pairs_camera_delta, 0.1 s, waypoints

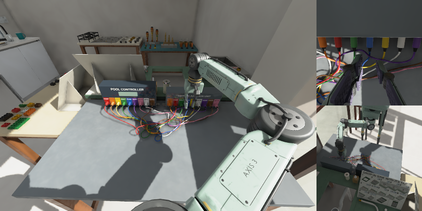R 179 -8 692, 0 76 65, 100 1 -2, 27. Base. Camera 516, 0 -77 -63

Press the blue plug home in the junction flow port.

position x=+0 y=+7 z=-33 rotation rx=-1.5 ry=-0.1 rz=+0.2 grip=+40 | base forward=+0 left=+0 turn_left=+0.0
